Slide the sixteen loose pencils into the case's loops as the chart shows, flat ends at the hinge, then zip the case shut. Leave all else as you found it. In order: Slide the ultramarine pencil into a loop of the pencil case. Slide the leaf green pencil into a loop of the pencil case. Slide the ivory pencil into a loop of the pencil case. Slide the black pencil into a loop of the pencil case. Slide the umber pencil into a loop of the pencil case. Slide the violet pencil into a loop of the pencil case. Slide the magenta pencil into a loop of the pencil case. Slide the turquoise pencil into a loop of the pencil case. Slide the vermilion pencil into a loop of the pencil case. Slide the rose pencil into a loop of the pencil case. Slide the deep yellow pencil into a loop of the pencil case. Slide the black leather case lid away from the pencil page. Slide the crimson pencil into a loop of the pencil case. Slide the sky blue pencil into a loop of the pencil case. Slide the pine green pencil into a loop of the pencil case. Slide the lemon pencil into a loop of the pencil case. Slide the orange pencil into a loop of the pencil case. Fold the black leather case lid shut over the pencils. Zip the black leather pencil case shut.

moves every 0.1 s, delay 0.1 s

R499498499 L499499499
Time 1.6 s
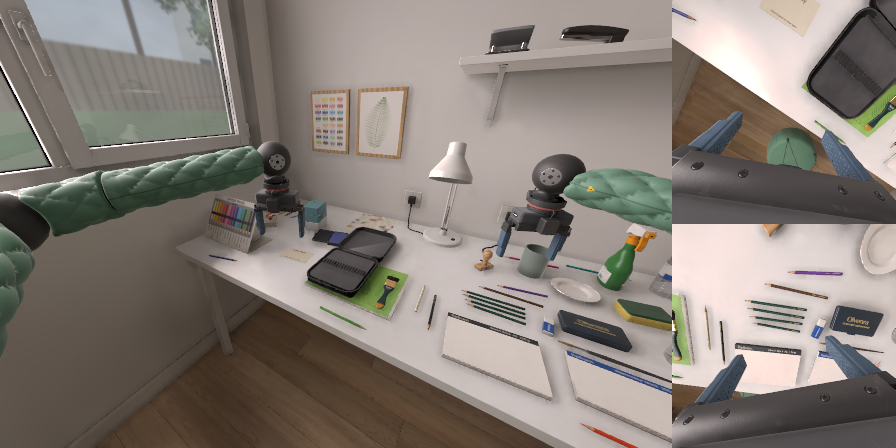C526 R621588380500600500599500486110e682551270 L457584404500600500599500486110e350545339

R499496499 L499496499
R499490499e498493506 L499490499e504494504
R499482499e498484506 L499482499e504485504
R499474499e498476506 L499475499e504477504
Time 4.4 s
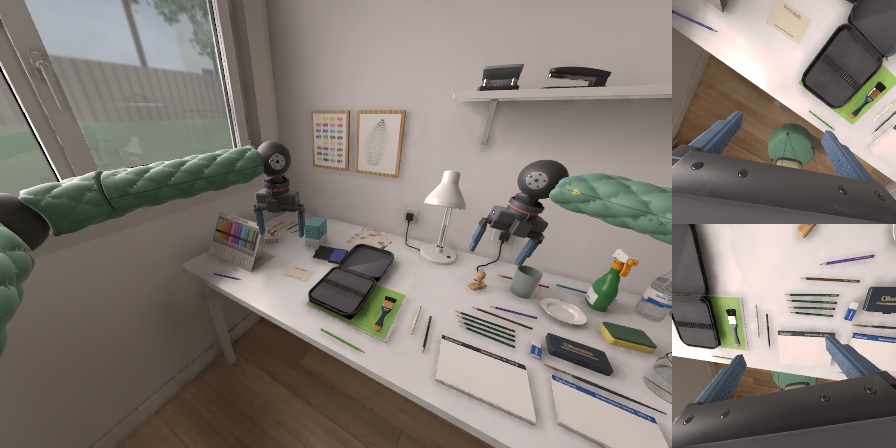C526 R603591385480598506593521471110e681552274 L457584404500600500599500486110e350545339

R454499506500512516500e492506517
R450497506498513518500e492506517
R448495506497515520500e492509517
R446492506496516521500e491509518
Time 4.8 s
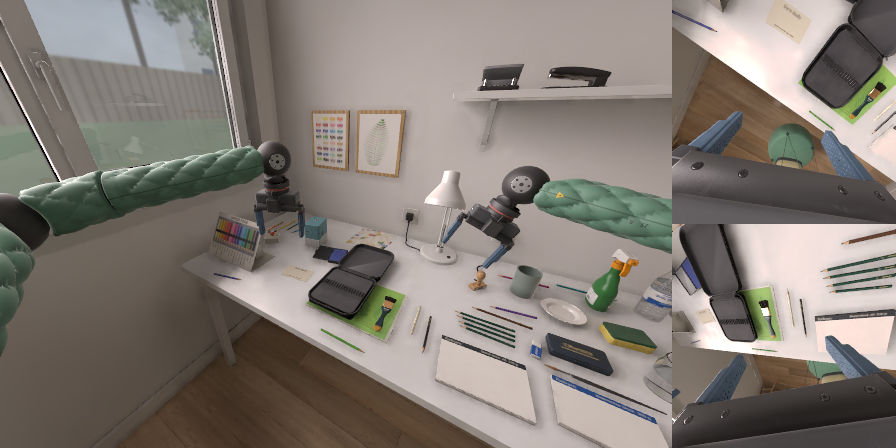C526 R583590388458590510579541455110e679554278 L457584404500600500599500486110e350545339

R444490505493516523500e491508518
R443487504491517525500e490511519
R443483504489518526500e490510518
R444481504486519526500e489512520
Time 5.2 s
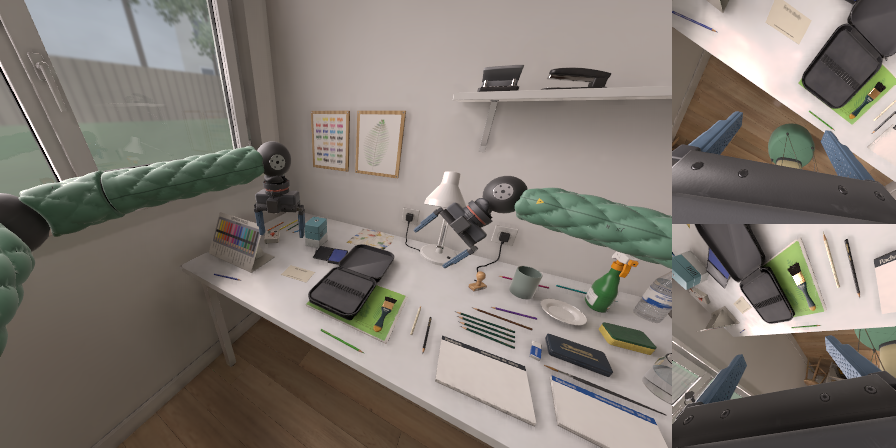C526 R559587390433573515548557433110e676557284 L457584404500600500599500486110e350545339

R445478504482519528500e489514520
R447475504480519530500e488512520
R452477505477519530500
R455474507475519530500
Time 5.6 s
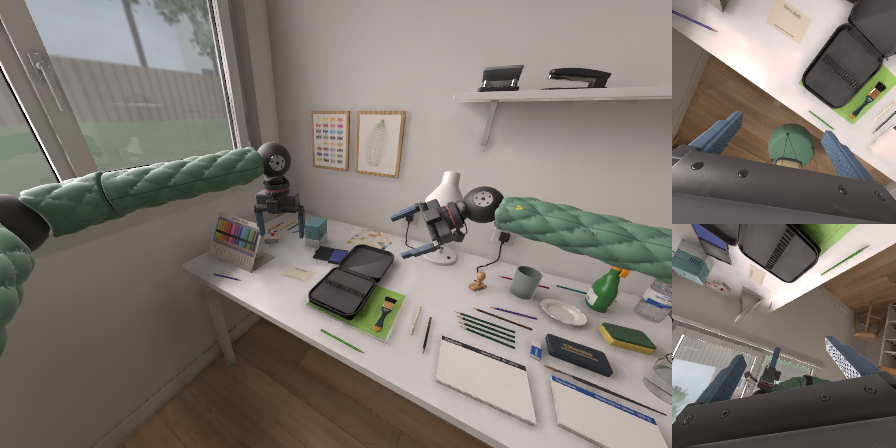C526 R537578393414546520504545411110e673560290 L457584404500600500599500486110e350545339

R458473508472519531500
R464475509470518532500
R469476511468517533500
R474479513466516533500
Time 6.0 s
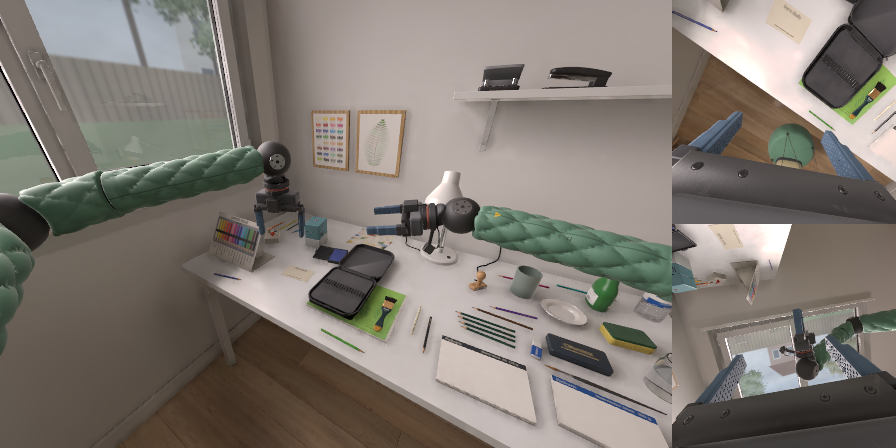C526 R520568397407516532467497406110e668565297 L457584404500600500599500486110e350545339

R478483514464516533500
R483488516463516533500
R487493517463515534500
R492499518463514533500e484526516
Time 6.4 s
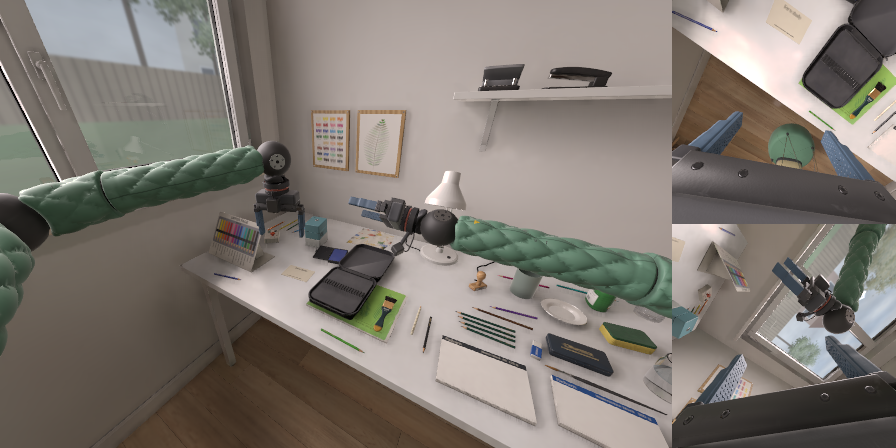C526 R511562404414493551465434433110e663569304 L458584404500600500599500486110e350545339

R498504524460515535500e483518517
R503506530461516534500e481512519
R505513532461517534500e479514520
R506517529462517533500e478511520
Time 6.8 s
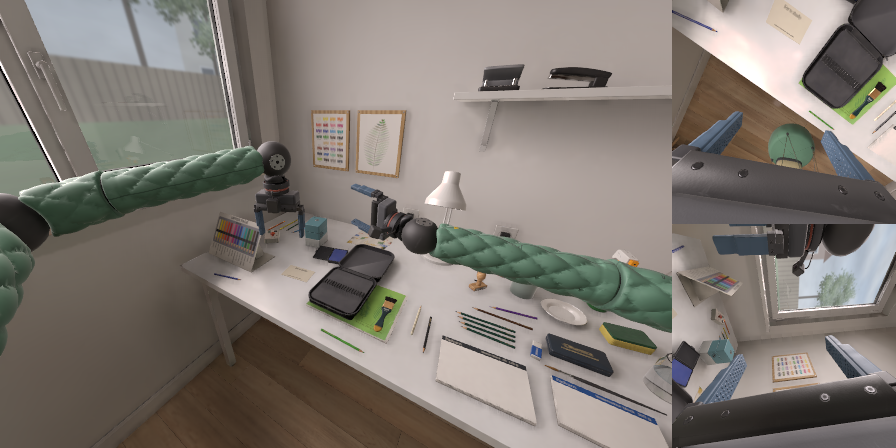C526 R510564416434491574501401489110e657576310 L457584404500600500599500486110e350545339

R508522525463518532500e480509518
R508526520464519531500e479508518
R507530516465519530500e480507517
R506534511467520529500e479506517
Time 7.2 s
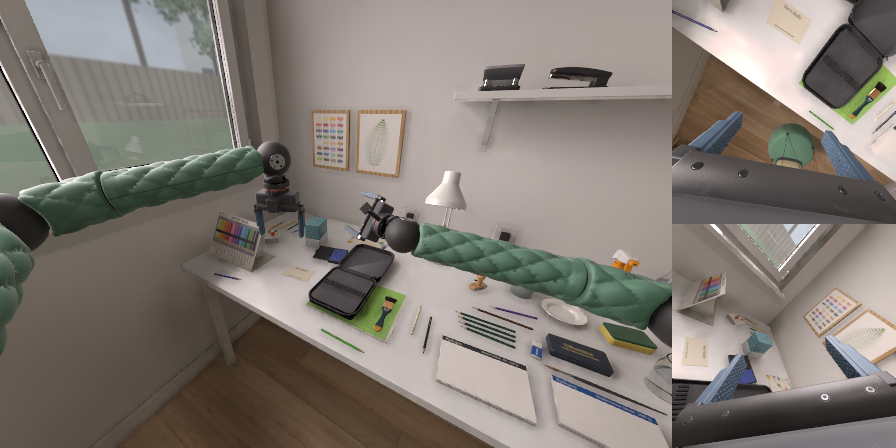C526 R513575426456511589549420534110e649579317 L458584404500600500599500486110e350545339

R504536504468521526500e480506516
R504536498470522524500e481504515
R503536494471523522500e480505515
R502534490473522519500e480506514
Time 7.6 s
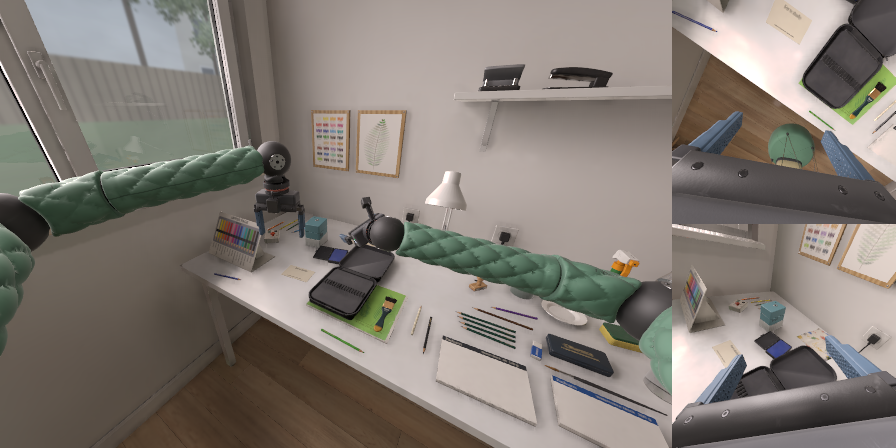C526 R515592428475539589585465539110e642581323 L458584404500600500599500486110e350545339

R500533485474522517500e481506513
R500531481475522515500e482506512
R500527479478521512500e483505511
R500525477479522510500e483504511
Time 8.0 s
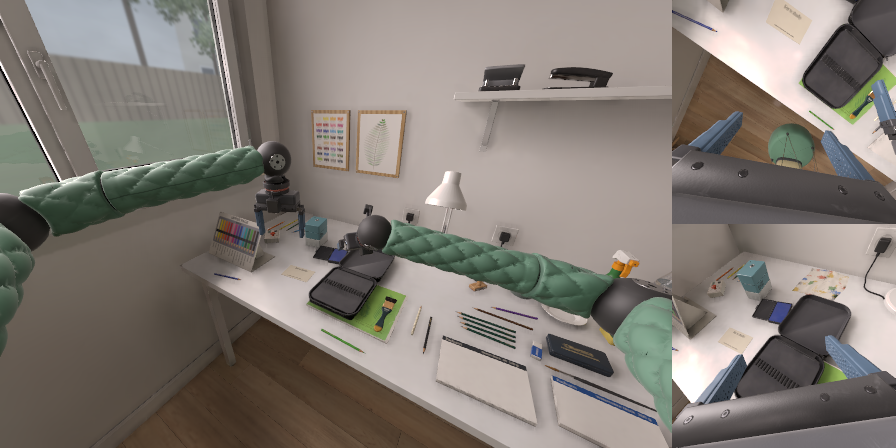C526 R515606422489566574599499515110e636583327 L458584403500600500599500486110e350545339

R499521476480520507500e484505510
R499518475482519505500e485505509
R499515475484518504500e486505508
R500512476485517503500e485505508
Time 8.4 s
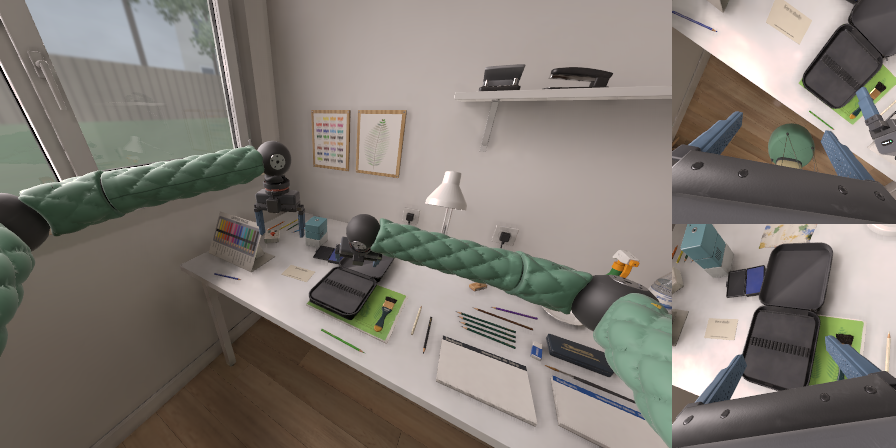C526 R514616411501584555598509484110e630584331 L458584403500600500599500486110e350545339

R500510478487514502500e486506507
R500508479489513501500e488505506
R500506481490512500500e488504506
R500503483491510499500e490504505
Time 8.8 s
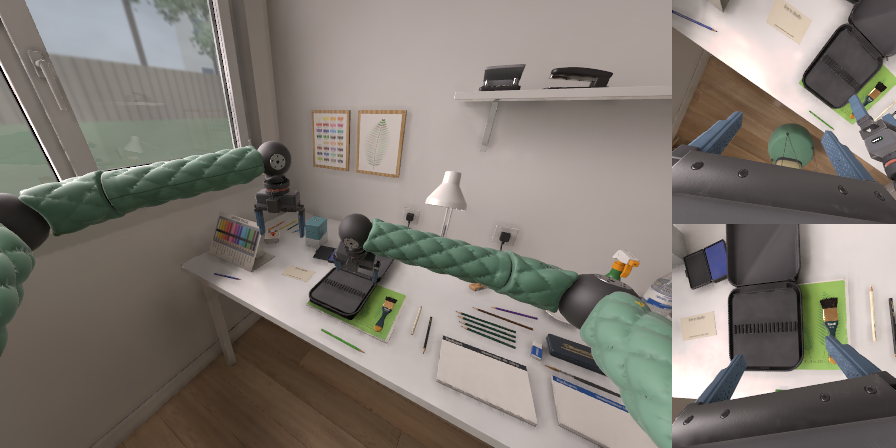C526 R514620402509592538592507462110e625585334 L458584403500600500599500486110e351545339

R500502485493508499500e492504504
R500501487495507499500e492503504
R501501489495506499500e493504503
R501500492496504500500e495503502
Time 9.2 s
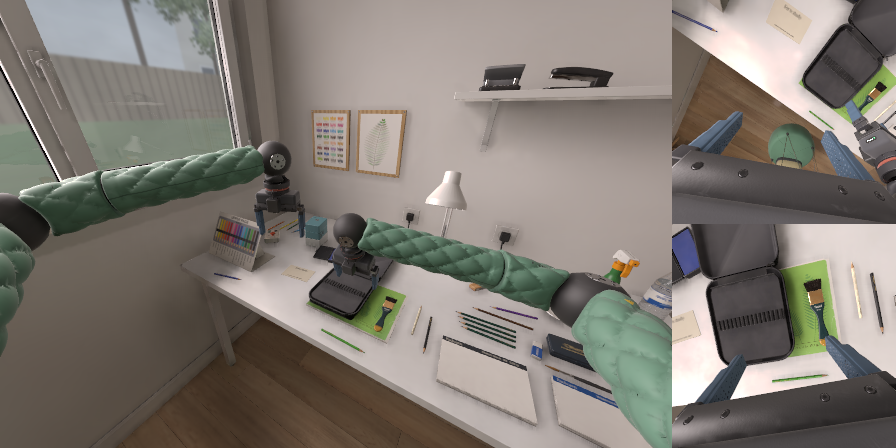C526 R514622397514595527587502451110e623586335 L458584403500600500599500486110e351545339

R501499495498502500500
hold
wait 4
R501497498
hold
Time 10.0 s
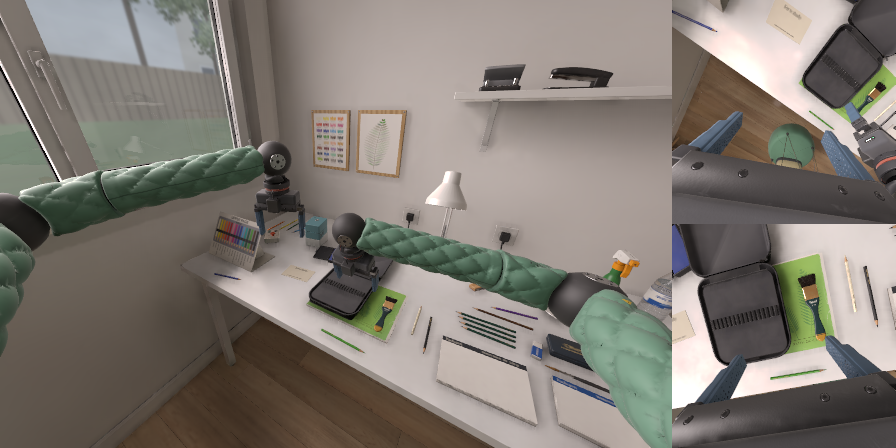C526 R514622395515596524586500448110e622586336 L458584403500600500599500486110e351545339

hold
hold
R501491499500500500494e499488503 L500489499500500500460
R500484499e499475505 L499481500500499500460
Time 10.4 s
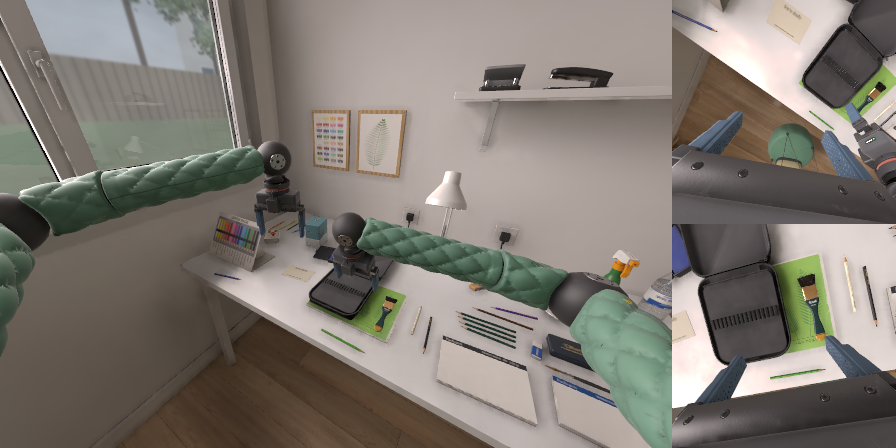C526 R514622395515596524586500449110e622586336 L458584403500600500599500486110e351545339

R495478502e494477507 L494479502500497500460
R489480505e487486509 L487485506500494500460
R481492511 L477500512500489500461
R473504516 L468516518500485500500
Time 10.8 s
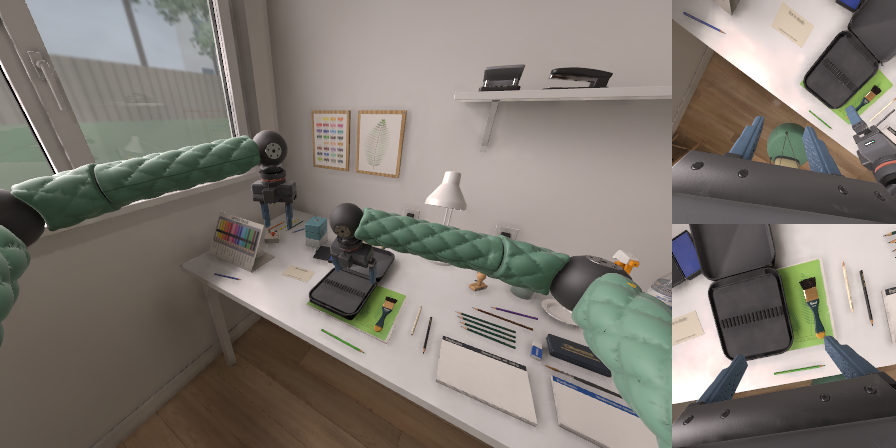C526 R512615397515596524586500448104e620576338 L455577405500600500600500490044e350542338

R469514518 L461528522500483500500
R469516517 L457532524501481500500e487515490
R477512513 L456533523501480501500e489513491
R485506508 L455533523500479501500e491516493
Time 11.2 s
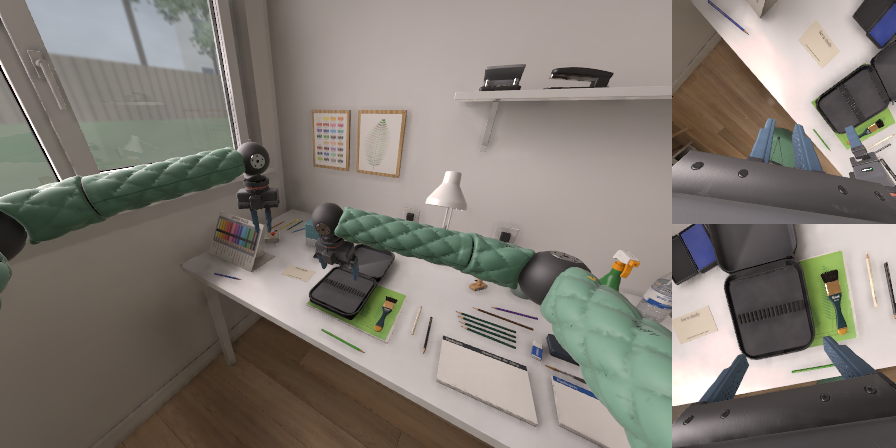C526 R499619404515596524586499448104e608578343 L439588414500600500599500515026e344547332

R493502503 L455534524500479500500e493518495
R498500500 L456533525501480500500e495515496
L455534524501479501500e498515499
L454534525501479501500e500516501
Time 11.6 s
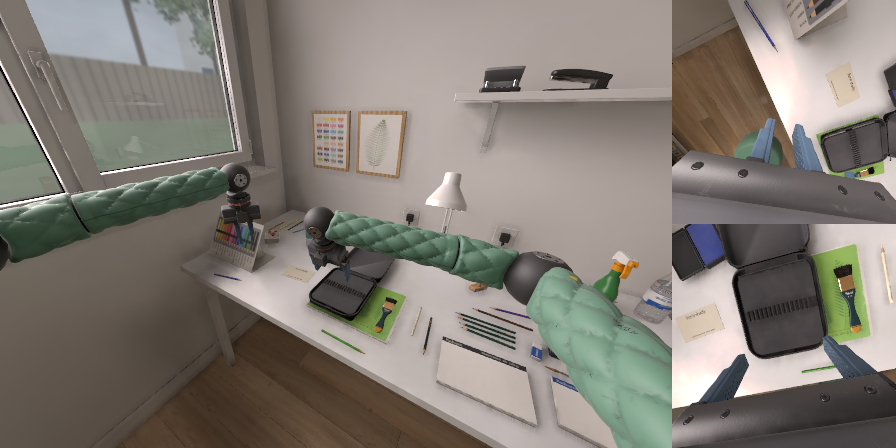C526 R495622407515596524586500448104e604579345 L420603425500600500590500544026e339553328

L456533525501480500500e501515502
L455533524500480500500e504514505
L455533524500479500500e506513507
L455534525501479501500
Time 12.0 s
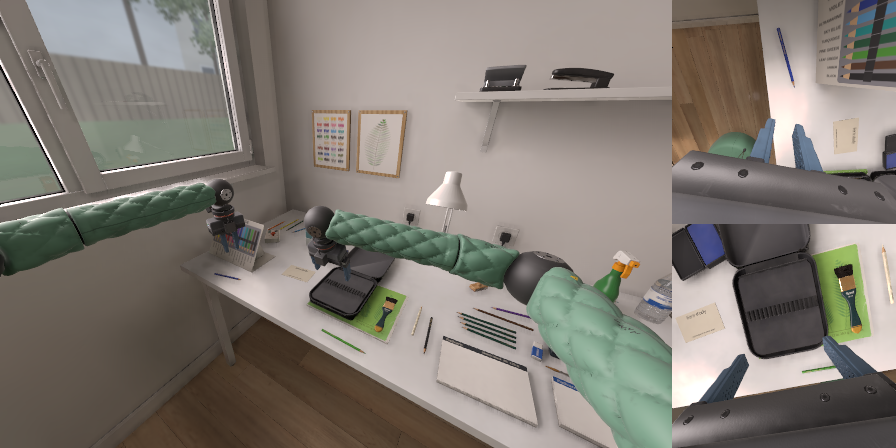C526 R495622407515596524586500448104e604579345 L400619437500600499572500570026e337559326

L454534525501479501500
L456533524501480500500
L459531522501482500500
L465528520501484501500e518514518
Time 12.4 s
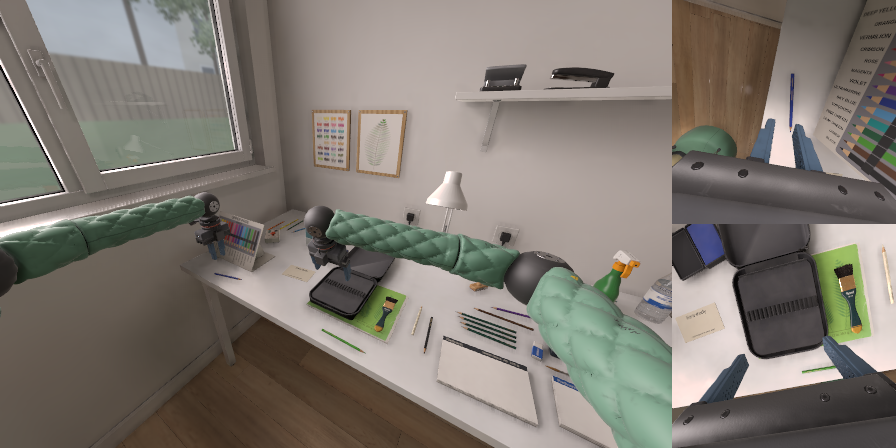C526 R495622407515596524586500449104e604579345 L380634448500600499547500588026e339564328

L475521514501488501500e517511518
L487513508501493500500
L495507503
hold
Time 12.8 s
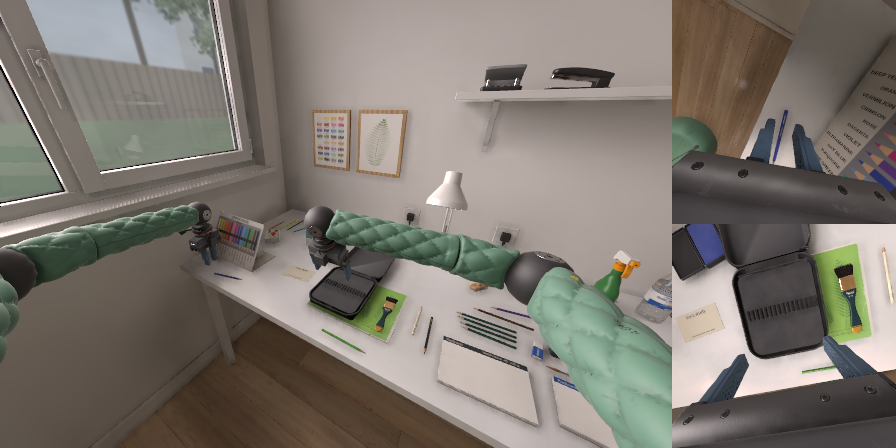C526 R495622406515596524586500449104e604579345 L368644454500600500530500595026e342568331

hold
R501499499
L501498499
hold
hold
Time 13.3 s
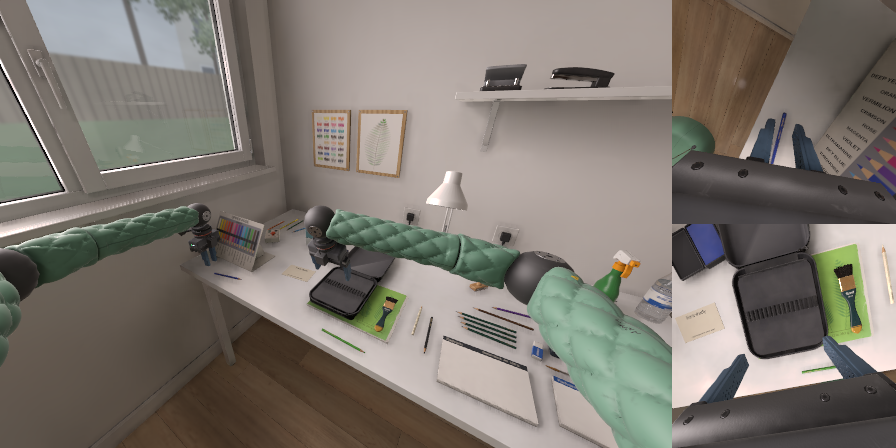C526 R495621407515596524586500448104e604579345 L368645455500600500530500595026e342568331

hold
L501497498
L502495498
hold
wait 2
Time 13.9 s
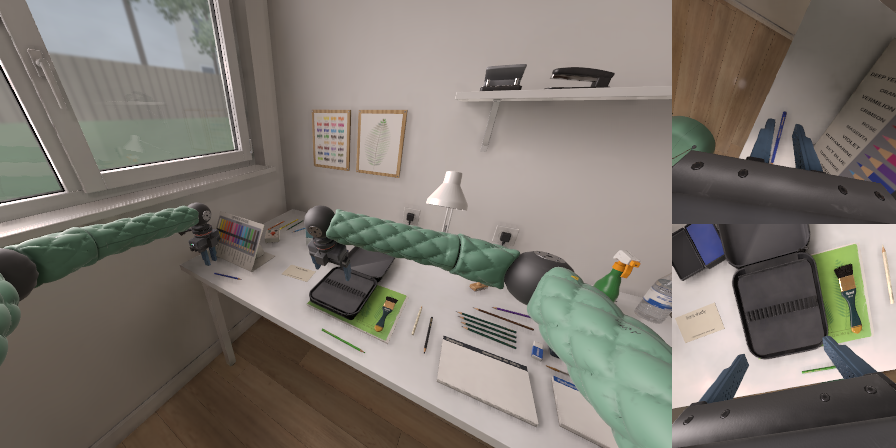C526 R495621407515596524586500449104e604579345 L368645455500600500530500595026e342568331

L507506497
L513514496
L515522496
L513525496500500501500
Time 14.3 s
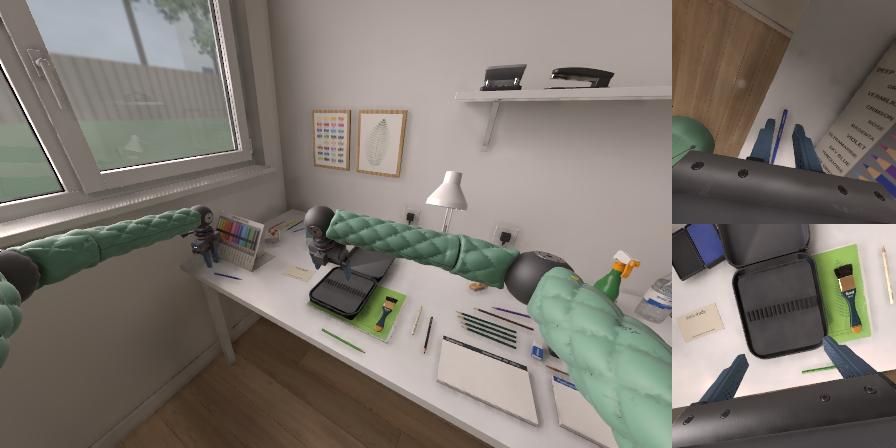C526 R495621407515596524586500449104e604579345 L371648454500600500530500595026e342569331

L508519497
L503509498
L501501499
hold
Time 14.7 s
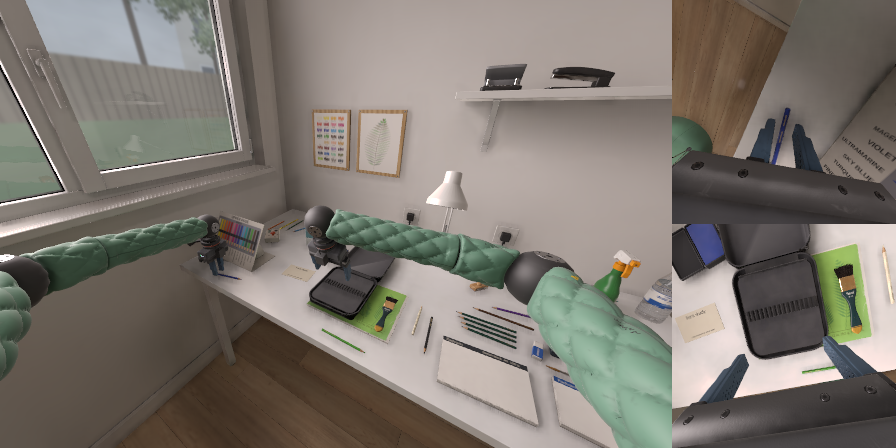C526 R495622406515596524586500449104e604579345 L374657453499600500530500595026e344573332

hold
hold
L501499499
L500501499e510503509
L500502499
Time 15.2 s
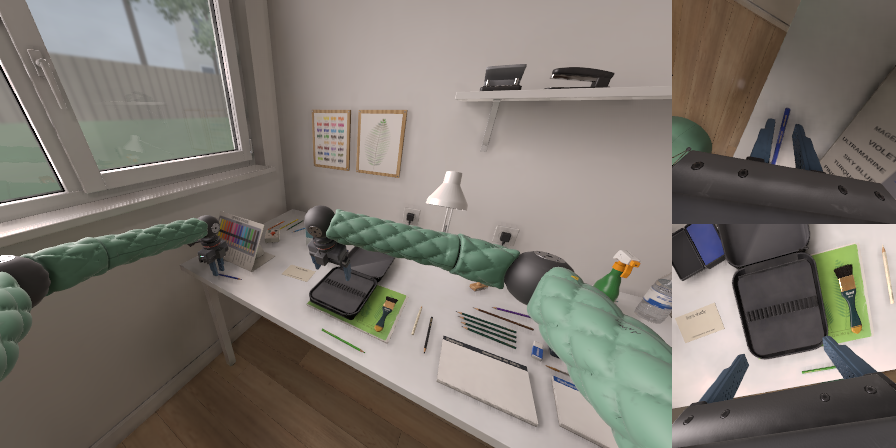C526 R495621407515596524586500448104e604579345 L374657453500600500530500595026e344573332

L501502499
L501503498
L501502498
L501502499
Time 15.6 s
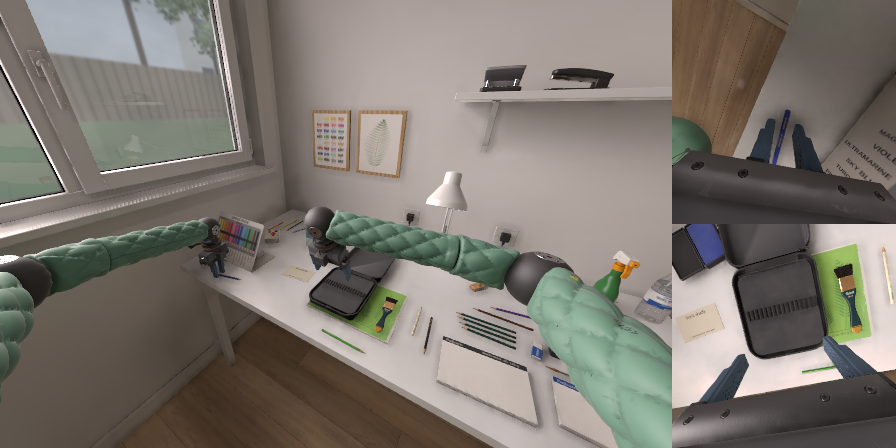C526 R495622407515596524586500449104e604579345 L374659453500600500530500595026e344573332

L501503499
L501503499
L501498498
hold
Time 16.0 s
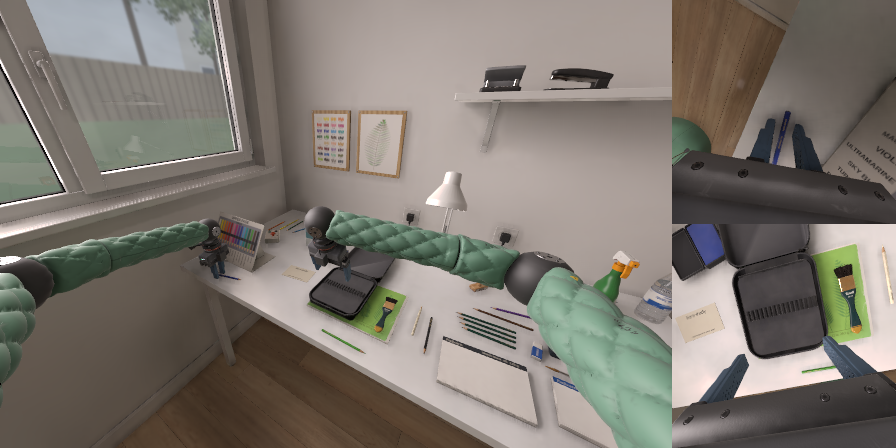C526 R495622407515596524586500448104e604579345 L374660454500600500530500595026e344574333

L500498499
hold
hold
hold
L501498499500500500474
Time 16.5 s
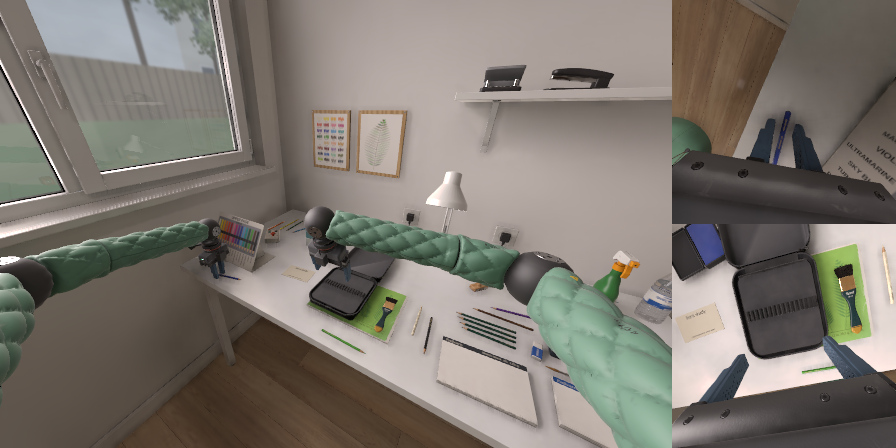C526 R495622407515596524586500449104e604579345 L374660453500600500530500595026e344574332

hold
hold
hold
hold
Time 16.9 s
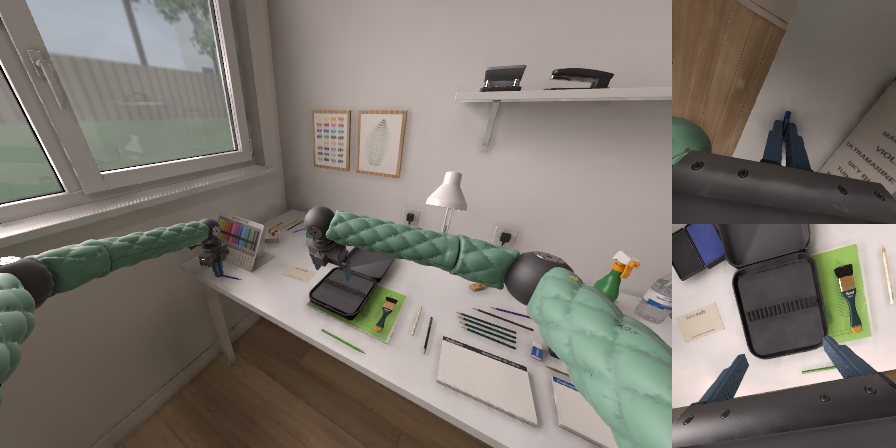C526 R495622407515596524586500449104e604579345 L374660453500600500530500595007e344574332

hold
R501505498502500499500 L501489498
R500513497504500498500 L502479498500501500500
R500523496507500496500 L508467497500505500500
R500531495509500495500 L517461494500511501500
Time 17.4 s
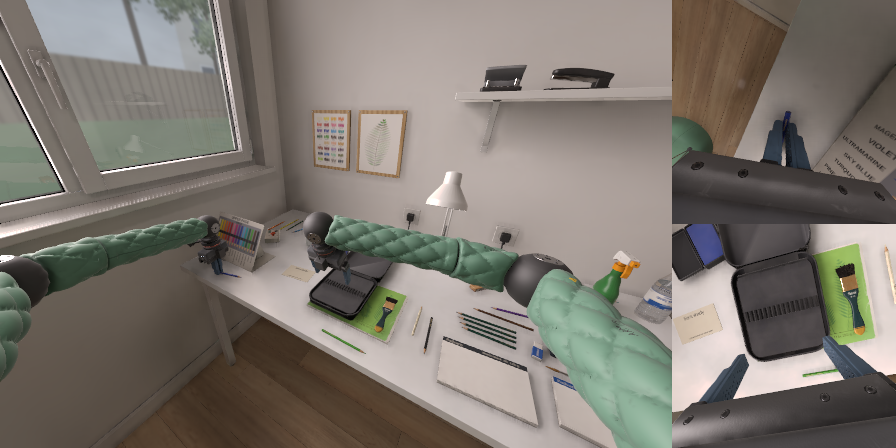C526 R495626406517595528586500448104e604580345 L375655453500600500531500595007e344573332

R500534495510500494500e491514501 L529468490500520502500e506490505
R499534495510500494500e490512501 L540480487501527502500e506494507
R499530496509500495500e489512501 L548489485501533502500e507498508
R499525496508500496500e490513501 L552494484501535502500e511501509
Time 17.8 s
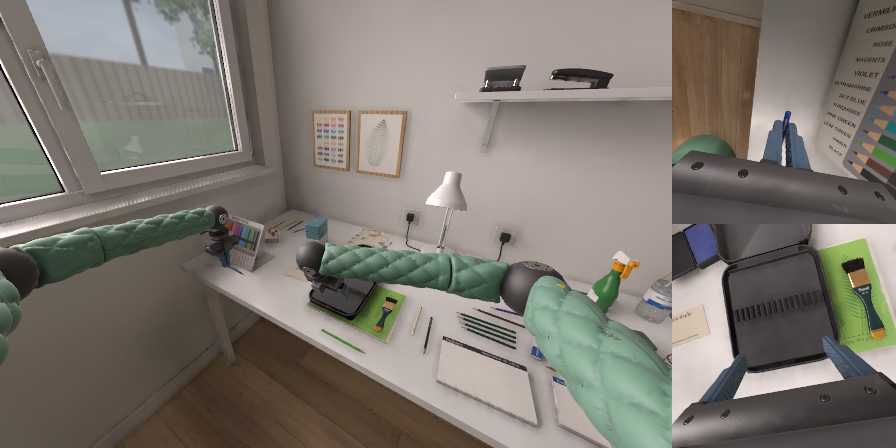C526 R495641405525588541586500448104e602585345 L388644449497600502560500580007e342568331

R499519496506500497500e490511501 L554495483502536501500e511502511
R499513497504500498500 L555495483502537501500e511504510
R500505498502500499500 L557495483502537501500e513503512
L561496484502537500500e518503517
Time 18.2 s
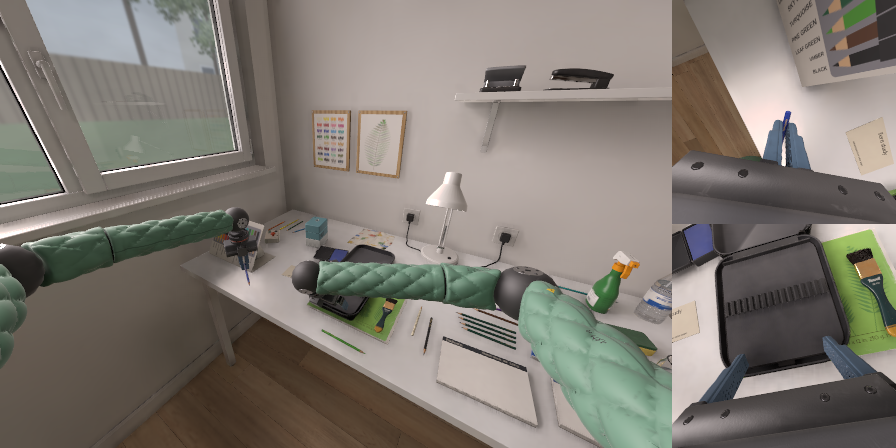C526 R494649404528583547586500448104e600589345 L411643442497600506593500537007e343567332

R501499499 L561495487502534500500e520504518
L563495489502532500500e525503522
L563496492502529500500e529505524
L565495494502527499500e533506526
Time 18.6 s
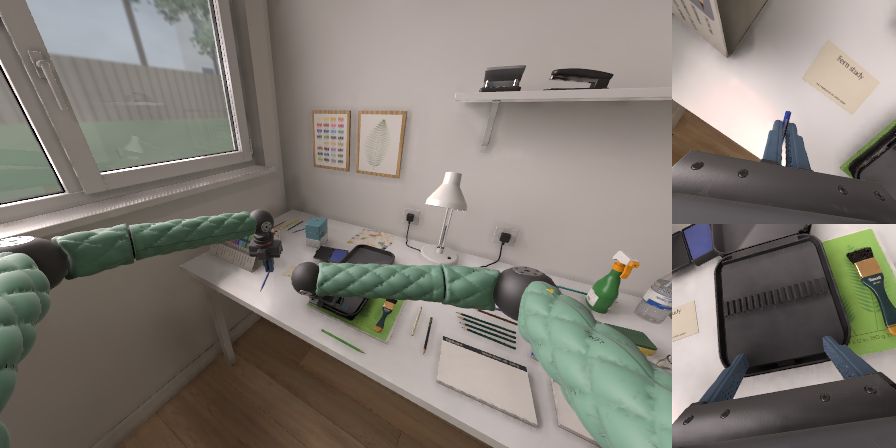C526 R494649404529583547586500448104e600589345 L437642437501599510599500488007e350566339

L566494497502523499500e536504527
L566495499502519499500e541505529
L566494503501515499500e546506530
L563494507501511500500e549504529
